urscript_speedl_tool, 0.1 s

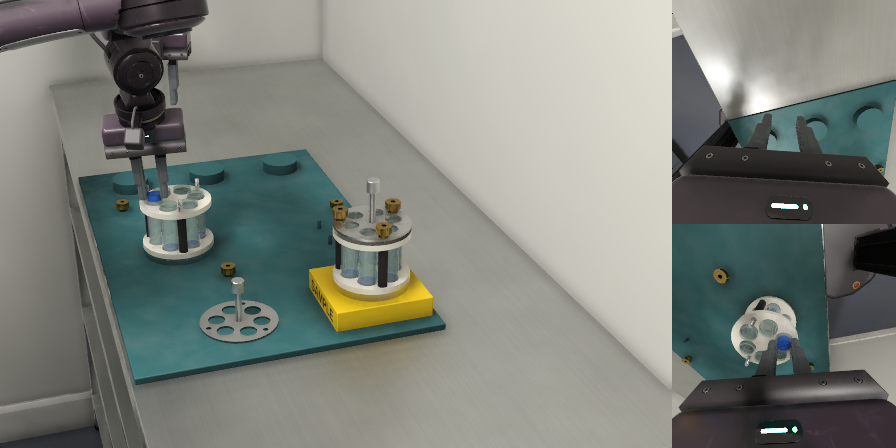R -264 635 1403, 2 98 21, -99 5 -14, 19. L -303 618 1750, 0 100 0, 100 0 -2, 35. Base. Camera 748, 0 44 90, 100 0 0

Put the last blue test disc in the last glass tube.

speedl(in_tool([0.004, -0.003, 0.005, -0.04, -0.03, 0.01]), a=5) # right
rq_move(229) # right
speedl(in_tool([0.000, 0.000, 0.000, 0.00, 0.00, 0.00]), a=5) # left
rq_move(174) # left
set_base([0.000, 0.000, 0.00])
